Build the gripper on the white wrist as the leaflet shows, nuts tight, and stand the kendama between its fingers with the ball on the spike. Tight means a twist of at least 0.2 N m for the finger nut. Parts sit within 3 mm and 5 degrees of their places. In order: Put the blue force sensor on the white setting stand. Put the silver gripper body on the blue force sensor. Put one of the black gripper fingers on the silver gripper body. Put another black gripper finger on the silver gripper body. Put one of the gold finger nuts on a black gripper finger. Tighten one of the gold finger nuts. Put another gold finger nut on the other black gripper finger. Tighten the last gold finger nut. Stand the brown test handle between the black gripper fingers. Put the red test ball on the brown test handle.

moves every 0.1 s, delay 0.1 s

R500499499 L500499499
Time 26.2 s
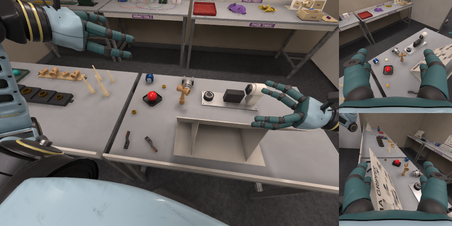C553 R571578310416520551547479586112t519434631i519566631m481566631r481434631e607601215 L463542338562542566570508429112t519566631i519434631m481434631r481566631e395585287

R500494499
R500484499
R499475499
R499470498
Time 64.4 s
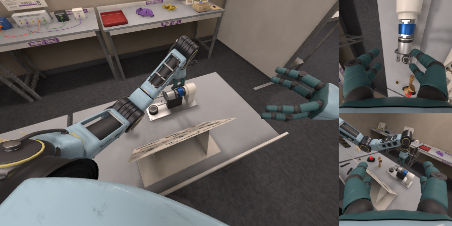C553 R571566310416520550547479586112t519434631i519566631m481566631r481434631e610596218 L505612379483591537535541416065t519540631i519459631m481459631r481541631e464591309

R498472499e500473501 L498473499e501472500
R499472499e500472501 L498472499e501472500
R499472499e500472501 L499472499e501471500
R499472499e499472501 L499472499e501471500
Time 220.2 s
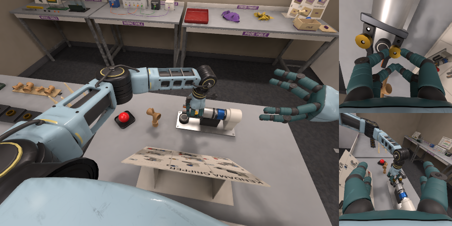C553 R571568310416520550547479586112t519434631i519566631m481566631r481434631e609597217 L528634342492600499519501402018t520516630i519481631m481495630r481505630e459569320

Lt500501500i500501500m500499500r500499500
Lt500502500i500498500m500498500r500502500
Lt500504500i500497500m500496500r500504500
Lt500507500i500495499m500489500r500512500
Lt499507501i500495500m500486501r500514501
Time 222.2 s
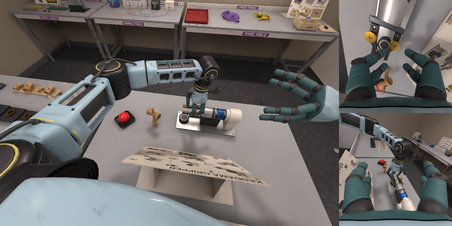C553 R570568310416520550547479586112t519434631i519566631m481566631r481434631e609597217 L527623342493600501515502401042t519530631i519472631m481471631r481529631e454563322

L451491500512521492500
L443491499514525492500
L438491499515527493500
L434491498515529494500
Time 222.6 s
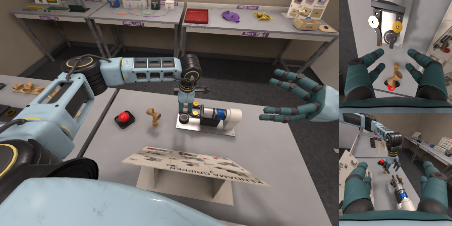C553 R571568310416520550547479586112t519434631i519566631m481566631r481434631e610597217 L512620343504599515493515401048t519532631i519469631m481468631r481532631e431561321

L432492497515529495500
L434493496514528496500
L437494496514526498500
L443496496512524499500
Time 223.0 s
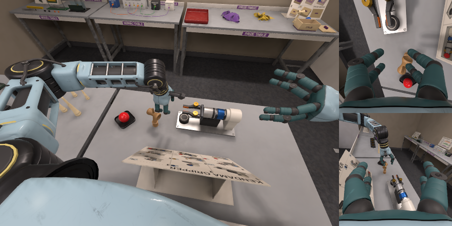C553 R571568310416520550547479586112t519434631i519566631m481566631r481434631e610597217 L492617343517594528465533412048t519532631i519468631m481468631r481532631e405559309

L450497496510521500500
L466498497507514500500
hold
hold
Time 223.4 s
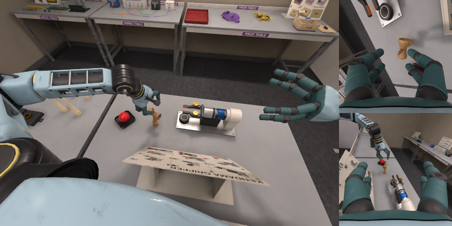C553 R571568310416520550547479586112t519434631i519566631m481566631r481434631e610597218 L477616342525591534448542426048t519532631i519468631m481468631r481532631e392557296

hold
L499500499
hold
hold
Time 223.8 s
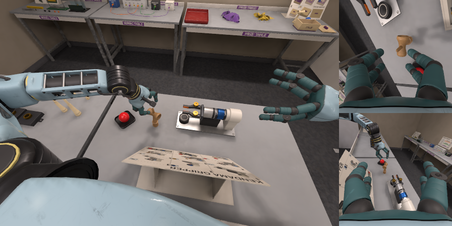C553 R571568310416520550547479586112t519434631i519566631m481566631r481434631e610597217 L476616342525590534447543427048t519532631i519468631m481468631r481532631e391557295

L500513499
L500527500
L501539500
L501541501500501501500
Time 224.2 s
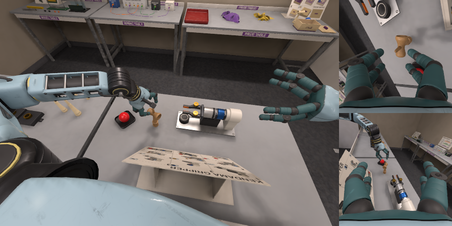C553 R571568310416520550547479586112t519434631i519566631m481566631r481434631e610597218 L476621342525591534447543427048t519532631i519468631m481468631r481532631e392559297

L502538502
L504533504
L505529506500500500500
L506526507
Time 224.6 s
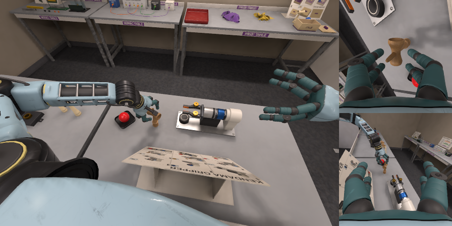C553 R571568310416520550547479586112t519434631i519566631m481566631r481434631e610597218 L477634343524591534446542427048t519532631i519468631m481468631r481532631e395562299

L505518505
hold
hold
hold
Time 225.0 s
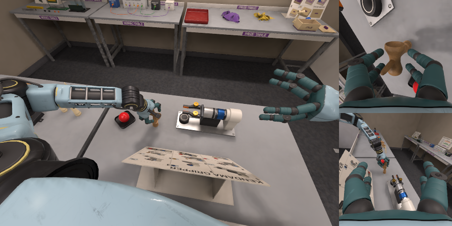C553 R571568310416520550547479586112t519434631i519566631m481566631r481434631e610597217 L479639345524591534446542427048t519532631i519468631m481468631r481532631e397564301

hold
Lt500495500i500505500m500505500r500495500
hold
Li500505500m500505500r500495500
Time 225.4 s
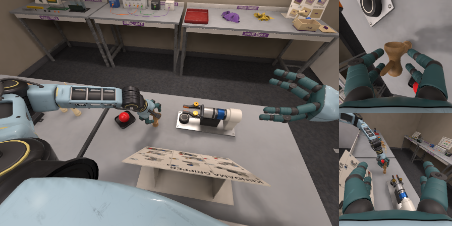C553 R571568310416520550547479586112t519434631i519566631m481566631r481434631e610597218 L479640345525591534446542427044t519530631i519470631m481470631r481530631e397564301

Lt500496500i500505500m500505500r500495500
Lt500496500i500505500m500505500r500495500
Lt500496500i500505500m500505500r500494500
Lt500496500i500505500m500505500r500495500
